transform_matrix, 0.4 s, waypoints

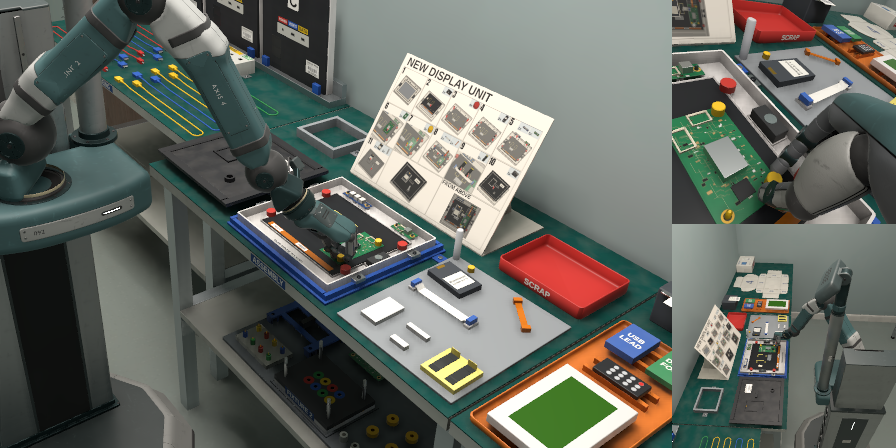R 389 451 35, -15 29 -94, 89 46 0, 2, tips 16 35 124, 16 60 125, 7 44 69. Base. Camera 1360 -370 900, -65 54 -53, 62 79 4
matrix: -0.433 0.889 -0.148 0.389 0.839 0.458 0.294 0.451 0.329 0.004 -0.944 0.035; gripper: 0.002; thumb: 0.016 0.035 0.124; index: 0.016 0.060 0.125; middle: 0.007 0.044 0.069
base: 0.000 0.000 0.000

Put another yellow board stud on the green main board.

matrix: -0.433 0.889 -0.149 0.389 0.839 0.458 0.294 0.451 0.329 0.002 -0.944 0.034; thumb: 0.016 0.034 0.124; index: 0.016 0.061 0.125
